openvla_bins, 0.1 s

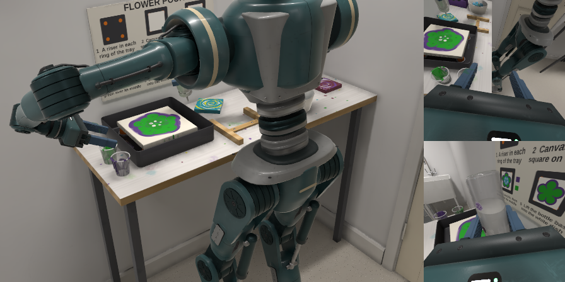R -125 -215 1504, -98 18 0, -12 -65 75, 47. L -275 -12 1159, 78 20 59, 46 45 -77, 72. Base. Camera 758, -3 -86 -51

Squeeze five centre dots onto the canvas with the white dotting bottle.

150 123 135 152 136 132 106 128 128 128 128 128 128 166 128 128 128
